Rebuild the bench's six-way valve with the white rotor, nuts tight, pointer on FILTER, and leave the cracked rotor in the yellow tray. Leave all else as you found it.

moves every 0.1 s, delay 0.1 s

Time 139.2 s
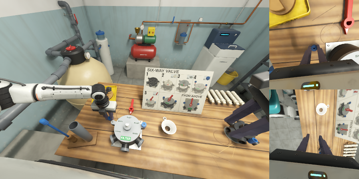C546 R583580280500600500534500594042e634526227 L457644320500600500600500493024e391552293 E509546

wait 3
L500486500
L500470500
L500457499
L501452498500498500500
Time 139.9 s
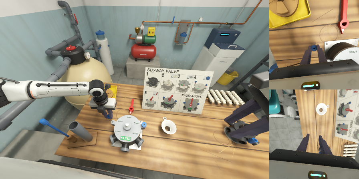C546 R583580280500600500534500594042e634526227 L457635320500600500600500493024e390550293 E509546

L505458494500489500500
L508469490499478501500e502486504
L510480487499467501500
L511487486499460500500
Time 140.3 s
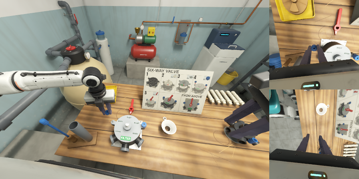C546 R583580280500600500534500594042e634526227 L460619317500600500599500516024e388543293 E509546

L512491484500458500500
L513493483500457500500
L512495485500457500500
L509498488500460500500e504500504
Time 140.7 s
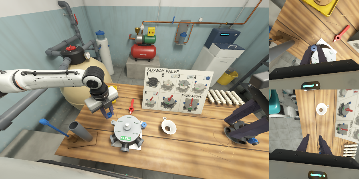C546 R583580280500600500534500594042e634526227 L465615309499600500564500577024e392543296 E509546

L507506491500473499500e505500503
L506512492500487499500e505506502
L503510495
hold
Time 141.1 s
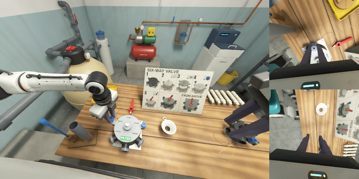C546 R583580280500600500534500594042e634526227 L468618305500600500541500591024e393544297 E509546

L500501500
hold
L500500500
hold
L500500500
L500501500
L500503500
L500505500
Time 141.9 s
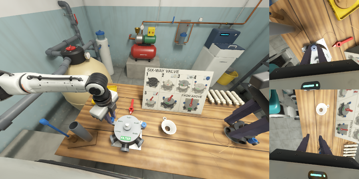C546 R583580280500600500534500594042e634526227 L468619305500600500542500591024e393545297 E509546

L500506500
L500505501
L500505500
L500506500
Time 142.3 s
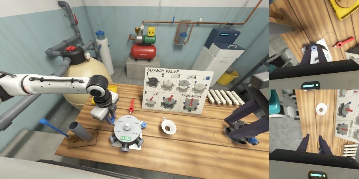C546 R583580280500600500534500594042e634526227 L468621306500600500542500591024e394546297 E509546

L500506500
hold
hold
L500500500500522500500
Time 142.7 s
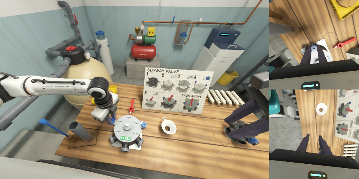C546 R583580280500600500534500594042e634526227 L468623306500600500542500591024e394547296 E509546

L500500500500545500500
L500500500500554500500e502493502
L500500500500554500500
L500500500500554500500
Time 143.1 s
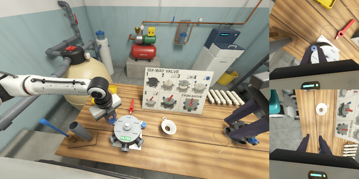C546 R583580280500600500534500594042e634526227 L468623306500600500582500557024e394546297 E509546

L500500500500554500500
L500500500500554500500e503493502
L500500500500554500500
L500500500500554500500
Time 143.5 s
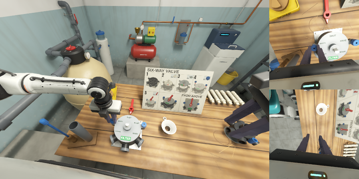C546 R583580280500600500534500594042e634526227 L468623306500600500598500480024e394543297 E509546

L500500500500554500500
L501500500500555500500
L501500500500555500500e502493502
L501500500500554500500
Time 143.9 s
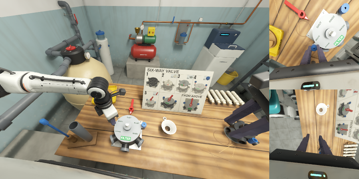C546 R583580280500600500534500594042e634525227 L468623306500600500543500410024e394541298 E509546

L501500500500554500500
L501500500500554500500
L501500500500554500500e503494502
L501500500500554500500
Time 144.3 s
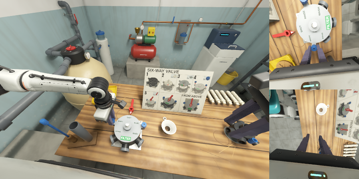C546 R583580280500600500534500594042e634526227 L468623306500600500473500404024e394540298 E509546

L501500499500555500500
L501500499500555500500
L501500499500554500500
L501500499500554500500e503494502
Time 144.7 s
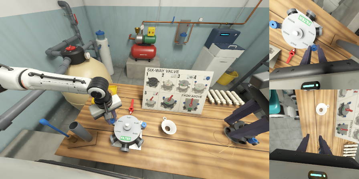C546 R583580280500600500534500594042e634526227 L468623306500600500411500454024e395538298 E509546

L500500499500555500500
L500500499500555500500
L500500499500554501500
L500500499500554500500e503496501
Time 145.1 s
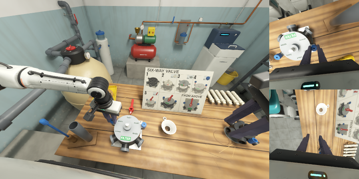C546 R583580280500600500534500594042e634526227 L468623306500600500406500533024e395536298 E509546

L500500499500550500513
L500500499500530501500
L500500499500505500500
L500500499500477500500
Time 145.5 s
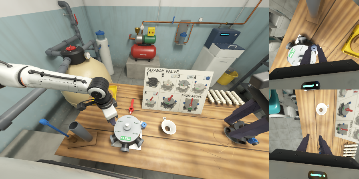C546 R583580280500600500534500594042e634526227 L468623306500600500446500584024e396535299 E509546

L500500499500456500500e501501500
L500500501500447500500
L500500501500446500500
L499501500500446501500
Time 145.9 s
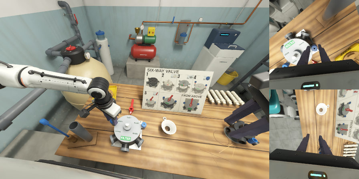C546 R583580280500600500534500594042e634526227 L468623306500600500411500545037e396536299 E509546

L500500500500447501500e501502501
L500500500500447500500
L500500500501446500500
L499500500500446500500
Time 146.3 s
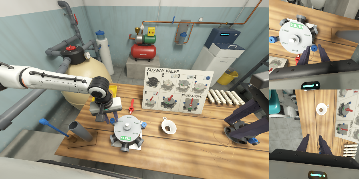C546 R583580280500600500534500594042e634526227 L468623306500600500406500467037e395537299 E509546

L500500500500447500500e501501500
L500500500500447500500
L501500500500447500500
L500500500500446501500
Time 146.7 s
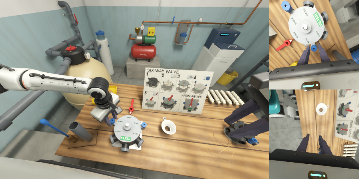C546 R583580280500600500534500594042e634526227 L468624306500600500468500405037e394540298 E509546

L500500501500446501500
L500500500500447500500e498502499
L500500500500447500500
L500500500500447500500
